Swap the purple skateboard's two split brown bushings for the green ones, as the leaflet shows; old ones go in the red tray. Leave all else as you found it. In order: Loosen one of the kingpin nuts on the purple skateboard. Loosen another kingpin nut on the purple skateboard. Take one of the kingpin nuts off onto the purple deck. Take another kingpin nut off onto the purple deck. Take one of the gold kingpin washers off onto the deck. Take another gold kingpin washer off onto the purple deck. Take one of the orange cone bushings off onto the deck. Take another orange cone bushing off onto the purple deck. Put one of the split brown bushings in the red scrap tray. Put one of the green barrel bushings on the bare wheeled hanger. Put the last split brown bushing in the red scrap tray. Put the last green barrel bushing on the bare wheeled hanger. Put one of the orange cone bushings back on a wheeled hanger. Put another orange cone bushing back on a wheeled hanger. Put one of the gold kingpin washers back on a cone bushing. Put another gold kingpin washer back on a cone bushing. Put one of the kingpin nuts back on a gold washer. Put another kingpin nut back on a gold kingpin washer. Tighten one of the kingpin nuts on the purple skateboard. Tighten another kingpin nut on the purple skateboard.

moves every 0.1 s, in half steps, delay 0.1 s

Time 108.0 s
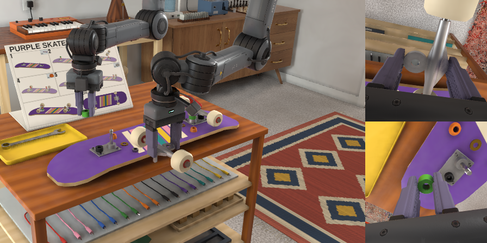C524 R439635554500600500600500494024e478583635 L493635501500600500424500435064e552583562

R569494479
R547496486
R524498494
hold
hold
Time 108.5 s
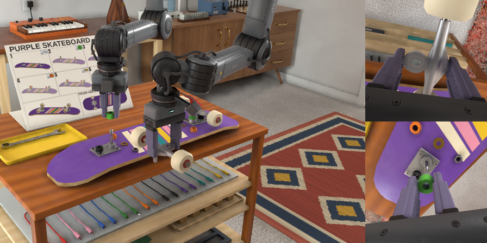C524 R453633550500600500600500494024e481583635 L493635501500600500424500435064e552583562

hold
hold
R500520500
R500540500
R498542500
R498536500
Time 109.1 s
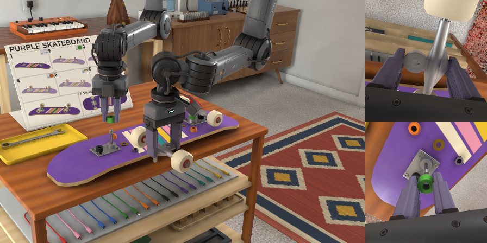C524 R453639550500600501600500494024e478583636 L493635501500600500424500435064e552583562

R500532500
R500524500
R500512498
hold
hold
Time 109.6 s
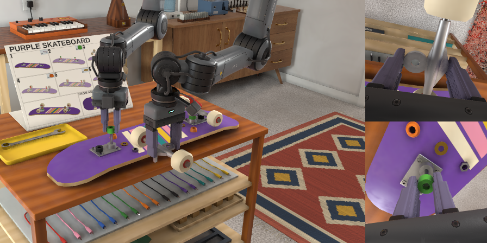C524 R453646550500600500600500494024e477583636 L493635501500600500424500435064e552583562

hold
R500512500
R500526500
R500534500
R500534500
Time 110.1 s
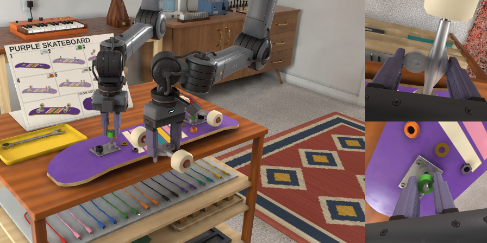C524 R453649550500600500600500494024e476583636 L493635501500600500424500435064e552583562

R500528500
R500520500500500500516
R500510500
R500504500
hold
